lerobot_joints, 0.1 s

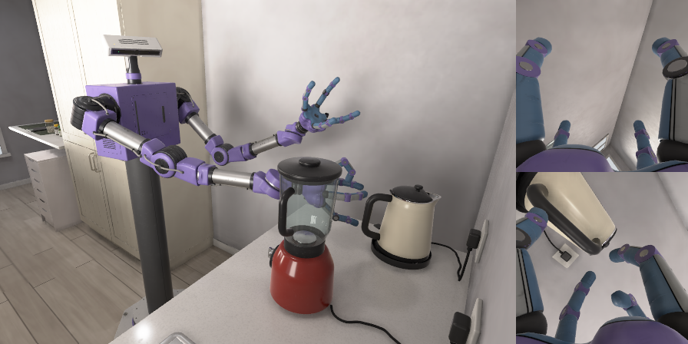R joints 61 -8 29 -103 14 90, 1026 -75 1124, 95 32 -2, 1 4 100, 128, tips 0 -113 175, 30 0 179, 0 34 133, -30 0 179. L joints 41 0 75 -58 29 -83, 870 172 1371, 70 -33 64, -17 79 59, 195, tips 0 110 179, 110 0 179, 0 -110 179, -110 0 179. Camera 1114 -989 1495, -41 85 -34, 90 44 1
{"right_j1.pos": 60.6, "right_j2.pos": -7.7, "right_j3.pos": 29.0, "right_j4.pos": -102.9, "right_j5.pos": 13.8, "right_j6.pos": 90.2, "right_grip.pos": 66, "right_thumb_x.pos": 0.0, "right_thumb_y.pos": -113.5, "right_thumb_z.pos": 174.9, "right_index_x.pos": 29.8, "right_index_y.pos": 0.4, "right_index_z.pos": 178.9, "right_middle_x.pos": 0.2, "right_middle_y.pos": 34.3, "right_middle_z.pos": 132.5, "right_ring_x.pos": -29.8, "right_ring_y.pos": 0.2, "right_ring_z.pos": 178.7, "left_j1.pos": 41.2, "left_j2.pos": 0.1, "left_j3.pos": 74.6, "left_j4.pos": -57.9, "left_j5.pos": 28.9, "left_j6.pos": -82.7, "left_grip.pos": 100, "left_thumb_x.pos": 0.0, "left_thumb_y.pos": 109.8, "left_thumb_z.pos": 178.8, "left_index_x.pos": 109.9, "left_index_y.pos": -0.1, "left_index_z.pos": 178.8, "left_middle_x.pos": 0.0, "left_middle_y.pos": -109.8, "left_middle_z.pos": 178.8, "left_ring_x.pos": -109.8, "left_ring_y.pos": 0.0, "left_ring_z.pos": 178.8}

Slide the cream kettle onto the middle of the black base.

{"right_j1.pos": 56.3, "right_j2.pos": -7.4, "right_j3.pos": 36.9, "right_j4.pos": -117.8, "right_j5.pos": 16.2, "right_j6.pos": 104.0, "right_grip.pos": 60, "right_thumb_x.pos": 0.0, "right_thumb_y.pos": -101.9, "right_thumb_z.pos": 178.2, "right_index_x.pos": 30.2, "right_index_y.pos": 0.3, "right_index_z.pos": 179.1, "right_middle_x.pos": 0.1, "right_middle_y.pos": 33.9, "right_middle_z.pos": 132.5, "right_ring_x.pos": -29.8, "right_ring_y.pos": 0.0, "right_ring_z.pos": 179.3, "left_j1.pos": 41.2, "left_j2.pos": 0.1, "left_j3.pos": 74.6, "left_j4.pos": -57.9, "left_j5.pos": 28.9, "left_j6.pos": -82.7, "left_grip.pos": 100, "left_thumb_x.pos": 0.0, "left_thumb_y.pos": 109.8, "left_thumb_z.pos": 178.8, "left_index_x.pos": 109.9, "left_index_y.pos": 0.0, "left_index_z.pos": 178.8, "left_middle_x.pos": 0.0, "left_middle_y.pos": -109.9, "left_middle_z.pos": 178.8, "left_ring_x.pos": -109.9, "left_ring_y.pos": 0.0, "left_ring_z.pos": 178.8}
